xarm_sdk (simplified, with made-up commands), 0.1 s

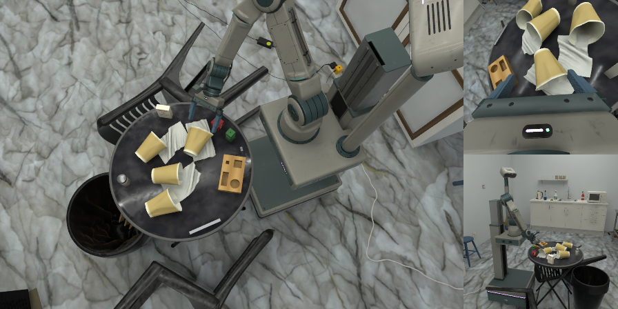R 404 -148 826, 52 54 -66, 54 -81 -24, 110. Base. Camera 497 395 2058, -12 -29 -95, -93 36 1
arm.set_servo_cartesian([403.9, -147.8, 826.2, -160.1, -45.3, 19.2])
arm.set_gripper_position(850)
base.move(0.0, 0.0, 0.0)

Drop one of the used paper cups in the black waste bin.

arm.set_servo_cartesian([418.6, -141.6, 824.4, -169.2, -45.8, 34.2])
